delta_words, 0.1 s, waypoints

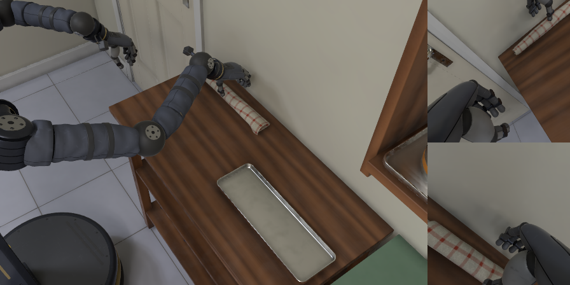R 39 1083 1158, 11 99 8, 78 -13 61, 61, tips 15 9 125, 21 85 126, 4 85 125, -12 86 122, -28 88 109. L -322 1040 1237, 0 100 0, -84 0 -55, 18, tips 15 -30 125, 21 -64 126, 4 -64 126, -12 -64 122, -27 -66 109. Base. Camera 1955, -2 76 64, 100 2 0

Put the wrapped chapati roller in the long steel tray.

R right 0 tipaway 0 open 1t500500500i500500500m500500500r500499500 L right 0 tipaway 0 open 1t500500500i500500500m500499501r500500500l500500500 B500500500
